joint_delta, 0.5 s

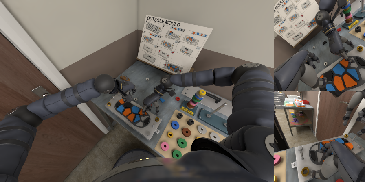R joints 81 54 -114 104 131 -53 -55, 348 -163 72, -48 5 -88, 5 100 2, 44, tips 15 7 124, 15 87 126, 7 44 74, -10 41 62, -21 38 57. L joints 64 23 -74 117 49 -74 36, 437 -55 174, 1 0 -100, -61 79 -1, 33, tips 14 -13 124, 15 -80 126, 6 -43 74, -10 -40 66, -21 -39 59. Torso joints 726. Base. Head -14 52. Camera 123 -19 630, 60 -15 -79, -25 -97 0

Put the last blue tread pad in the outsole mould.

R525378502354477249230501t500500500i500500500m500500501r500500503l500501502 L501500501500501500500501t500500500i500500500m500500500r500500500l500500500 B500500500 E500500
